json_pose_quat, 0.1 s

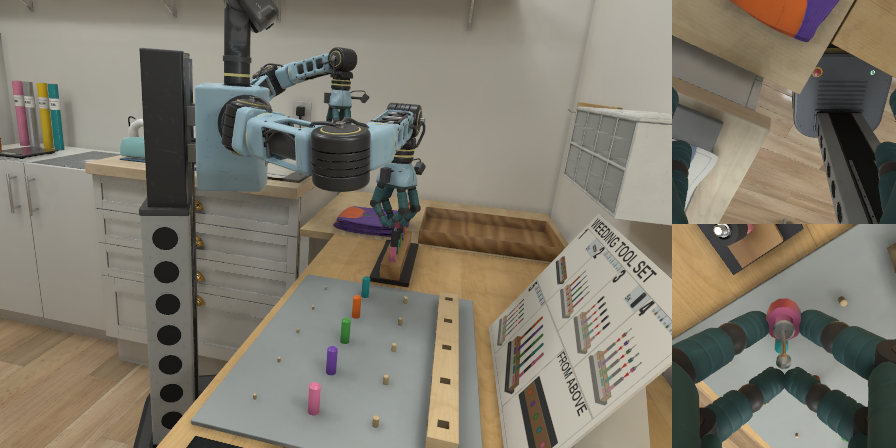R 389 -239 172, 0 0 -100, 55 -84 0, 14, tips 18 -15 130, 19 15 131, -19 7 127, -19 -7 128. L 363 268 299, 0 0 -100, 0 -100 0, 112, tips 19 66 131, 19 -66 131, -19 -66 131, -19 66 131. Base. Camera 39 -1192 466, 22 93 -29, 98 -21 6
{"right": {"position": [0.389, -0.239, 0.172], "rotation": [0.002, 0.958, 0.287, -0.002], "gripper": 0.014, "thumb": [0.018, -0.015, 0.130], "index": [0.019, 0.015, 0.131], "middle": [-0.019, 0.007, 0.127], "ring": [-0.019, -0.007, 0.128]}, "left": {"position": [0.363, 0.268, 0.299], "rotation": [0.001, -1.000, 0.000, 0.001], "gripper": 0.112, "thumb": [0.019, 0.066, 0.131], "index": [0.019, -0.066, 0.131], "middle": [-0.019, -0.066, 0.131], "ring": [-0.019, 0.066, 0.131]}, "base": [0.000, 0.000, 0.000]}

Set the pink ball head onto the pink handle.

{"right": {"position": [0.404, -0.189, 0.175], "rotation": [0.001, 0.953, 0.303, 0.002], "gripper": 0.000, "thumb": [0.018, -0.008, 0.128], "index": [0.019, 0.003, 0.126], "middle": [-0.019, 0.005, 0.126], "ring": [-0.019, -0.004, 0.127]}, "left": {"rotation": [0.000, -1.000, 0.000, 0.001]}}
